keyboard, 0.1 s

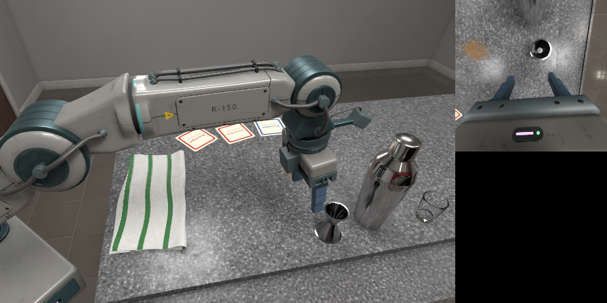R 163 400 387, 19 98 5, 26 0 -97, 72. Camera 518, 2 63 78, 100 -3 0

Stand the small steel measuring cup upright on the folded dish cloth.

> d3 f1 s1 l1
